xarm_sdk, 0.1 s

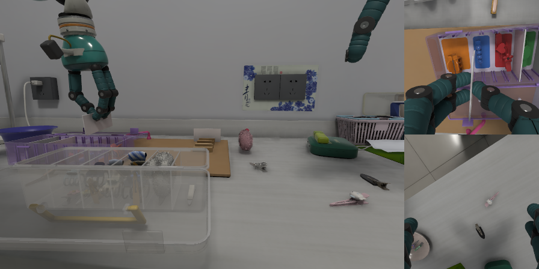R 438 -32 942, 0 0 -100, 0 100 0, 126, tips 0 -75 146, 12 74 147, -12 74 147. L 379 474 859, 13 0 -99, -38 92 -5, 0, tips 0 8 145, 12 -7 146, -12 -7 146. Base. Head 34 10. Camera 163 53 885, 81 56 -17, 56 -83 0
right.set_servo_cartesian([438.2, -32.5, 942.5, 179.9, 0.0, 179.9])
right.set_gripper_position(850)
right.move_thumb(0.0, -74.9, 145.6)
right.move_index(11.5, 73.7, 146.7)
right.move_middle(-11.5, 73.7, 146.7)
left.set_servo_cartesian([379.2, 473.5, 859.4, -177.1, 6.7, -157.1])
left.set_gripper_position(0)
left.move_thumb(0.0, 7.6, 144.8)
left.move_index(11.5, -7.3, 146.3)
left.move_middle(-11.5, -7.3, 146.3)
base.move(0.0, 0.0, 0.0)
head.move(34.3, 9.9)

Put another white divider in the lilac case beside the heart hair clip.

right.set_servo_cartesian([438.4, -32.6, 942.3, 180.0, 0.0, 179.9])
left.set_servo_cartesian([358.6, 482.5, 859.4, -176.5, 6.2, -150.0])
left.move_thumb(0.0, 0.9, 141.7)
left.move_index(11.5, -3.0, 144.4)
left.move_middle(-11.5, -2.3, 144.3)
